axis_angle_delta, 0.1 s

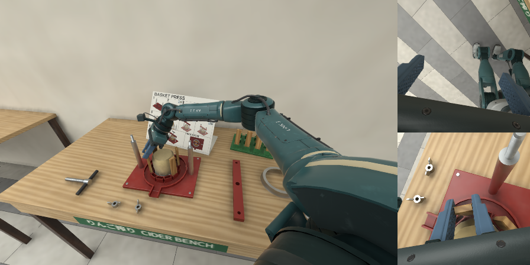R 595 -129 145, 14 59 -79, 97 -25 -1, 24. L 363 327 391, -1 -1 -100, -15 -99 1, 110. Base. Head -35 34. Camera 102 -51 550, 68 -48 -56, -58 -82 0

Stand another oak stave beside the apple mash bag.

right position: 0.0 0.0 -0.5; gripper: 1.2
left position: 0.0 0.0 0.0
base: 0.0 0.0 0.0
